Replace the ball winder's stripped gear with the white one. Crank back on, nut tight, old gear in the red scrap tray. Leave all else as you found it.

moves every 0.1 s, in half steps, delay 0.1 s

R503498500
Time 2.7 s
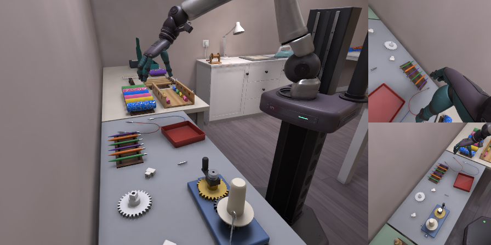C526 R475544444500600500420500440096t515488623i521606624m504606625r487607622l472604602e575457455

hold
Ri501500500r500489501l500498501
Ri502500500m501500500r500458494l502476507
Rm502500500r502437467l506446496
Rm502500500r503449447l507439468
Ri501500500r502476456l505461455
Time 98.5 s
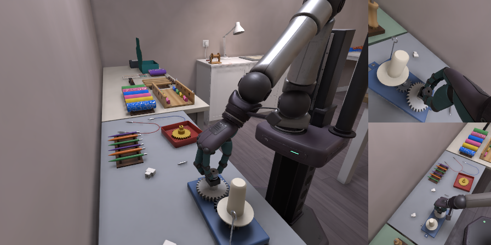C526 R520587354501600498406500465018t515530624i524561626m506564625r490543556l478542551e602487416

R499500504504620501500
R500498506504632501500
R502500504504620501500
R503500503504578501500
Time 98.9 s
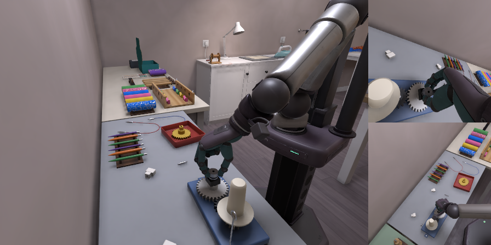C526 R520587355500600499408501538018t516529624i524561626m506563625r490543556l478542551e610497394

R503500503503538500500
hold
hold
hold
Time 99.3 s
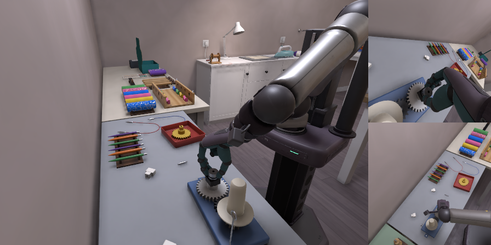C526 R520587355500600499420500560018t515529624i524561626m506563625r490543556l478542551e609499389

R503500503503496500500t501514496i499491497m500494498
R503498503503492500500t500506499i500496499m500497499
R503492503503480500500t500499500i500501500m500501500
R503486503503462500500t500497500i499503500m500503500
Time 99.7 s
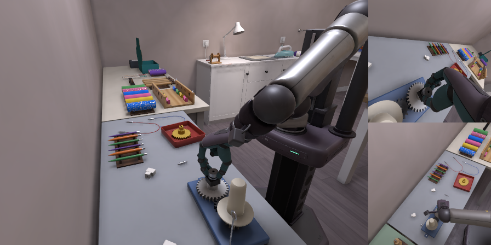C526 R520587355500600500418500557020t516528624i525562626m506563625r490543556l478542551e610499390

R502484501500426500500t499496500i499505500m500505500
R502488501500394500500t499494500i499509500m500506500r500500503l500499503
R502494501500380500500t499497500i500508499r500499504
R502498501500380500500t500499500i500504499r500498507l501498506
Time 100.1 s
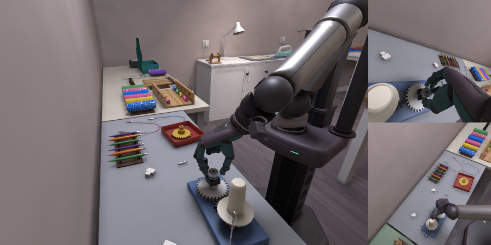C526 R520585355501600500400501509032t515522624i524570626m506569625r490542558l478541553e608491404

R502498501499390502500t500501500l500499504
R502496501499406502500i500499500r500501503l500500503
R500496503499420504500r500500502l500500502
R499496502497428503500r500500502
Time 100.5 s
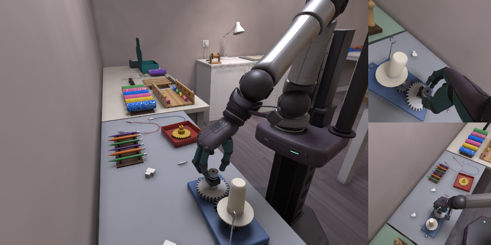C526 R521585355501600501412501453032t515523624i524571625m506570625r490542563l478540557e601487419

R497496503499430502500
R497496503499428502500l501500501
R499496502499428502500r500499501
R500496500499426502500
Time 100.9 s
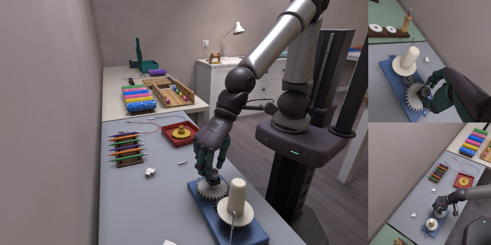C526 R520585355500600501438501421032t515523624i524570625m506570625r490541565l479540559e592486426

R500498500500416500500l500499501
R502498501498398499500
R499498502498380499500
R499496502497368500500
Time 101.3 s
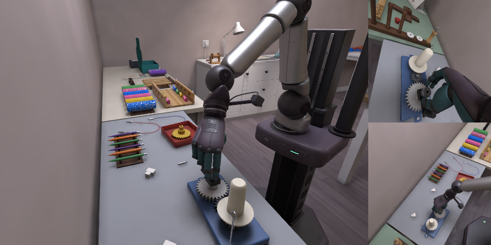C526 R520585355500600501480501402032t515523624i524570625m506570625r490540566l479539560e584488428

R500498503497362500500
R502500504498360499500
R500500506500360497500
R499502504501358498500e404576443
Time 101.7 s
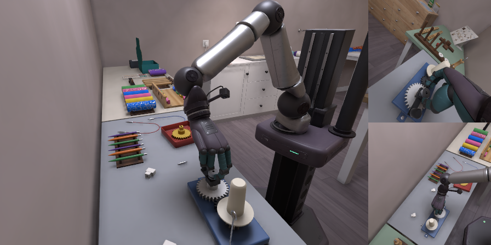C526 R520585354500600499565500424032t515523624i524570625m506570625r490540566l479539560e561499426

R499502504503358500500
R500502503502358501500
R500506503503374500500
R500510503503402500500
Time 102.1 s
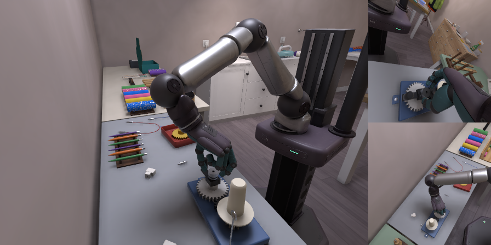C526 R520585354500600498600500495032t515523624i524570625m506570625r490540566l479539560e550511415

R502514501504436501500
R502510501504466501500
hold
hold
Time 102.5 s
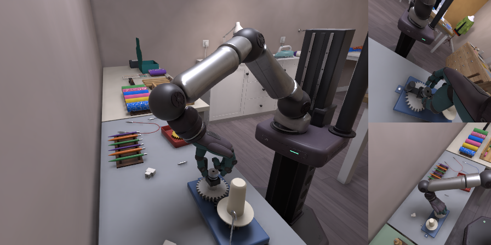C526 R520587354500600500597500523032t515523624i524570625m506570625r490540566l479539560e548515410

R500500503500500500500
hold
Rt500504500i500497500m500495500
Ri500496500
Rt500504500m500495500
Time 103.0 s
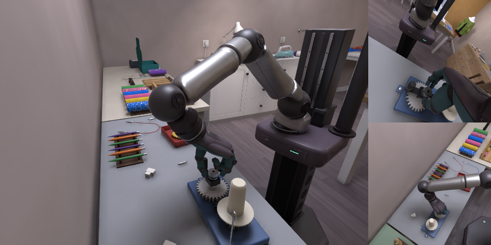C526 R520587355501600500597499523028t515525624i524569625m506568625r490540566l479539560e548515410

Rt500504500i500496500m500495500
Rt500504500i500496500m500495500
Rt500499500m500499500
Ri500496501
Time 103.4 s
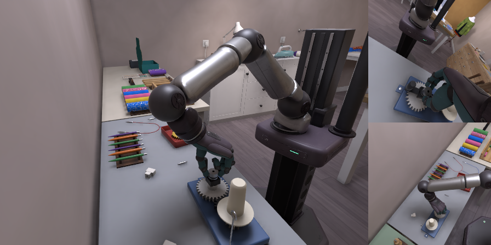C526 R520587355501600500597499523022t515527625i524565625m506564626r490540566l479539560e548515410

Rt500504499i499500500m500497499
Rt500511498i499497499m500494498r500500498l500500498
Rt501517496i499494497m500491497r500500497l501500497
R502498501500504500500
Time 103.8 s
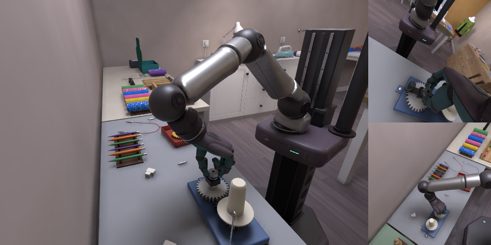C526 R520587355501600500597499523020t515528624i523564625m506563626r490540565l478539559e548515410

R503498503500540500500i499493498m499491497r500500497l501501497
R503498503499584502500r500500497
R500498503499616502500l500500498
R502498501500630500500t501512497i500496499m500493497r500500497l500500498
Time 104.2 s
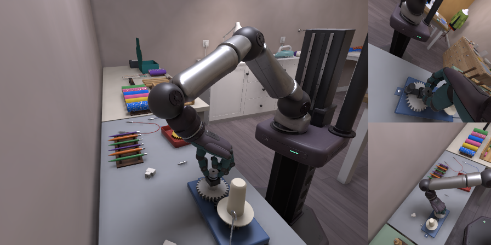C526 R520587355500600500600500495019t515529624i523562625m506562626r490540561l479540555e550510416

R500498500498636499500t501513497l500500498e564432561
R500498503498638499500r500501497l500501498
R500498503498638499500l500501498
R500498503500636500500t501515496i499496499m500492497
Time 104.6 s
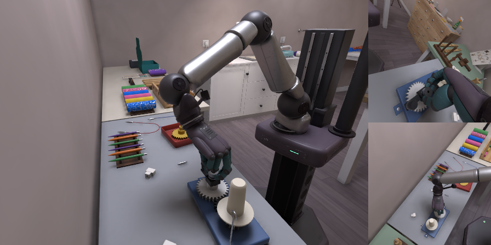C526 R520587355500600500566500425019t515528625i524562625m506562625r490540558l479540553e562498426

R500498503499636502500t501516495i499495498m500491496r499501499l500501499
R500498503499634502500t502518494i499494498m500490496l500501499
R500498503499622502500r500501499
R500498503499608502500t502517495r500501499
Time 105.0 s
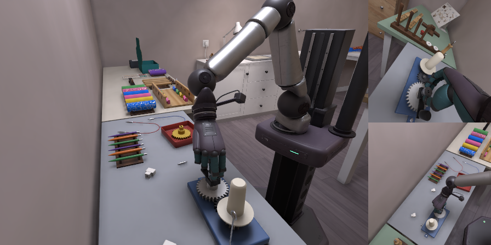C526 R520587355501600500493500400018t515529624i524562625m507563626r490541557l478541551e580489429

R500498503500596503500r500502499
R502498501500584503500
R502498501500576503500
R502498501500570500500
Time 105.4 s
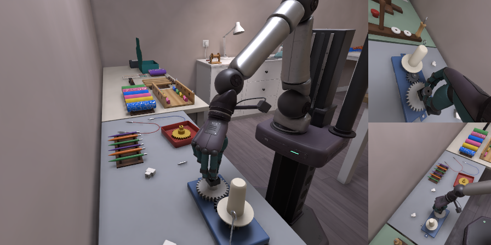C526 R520587355500600500440500420018t515530624i524563625m507563626r490543556l478542551e592487425

R502498501500568500500
R502498501500570500500t502514496i498495499
R502498501500574500500t502516495i498494498
R500498503500576500500m499488495
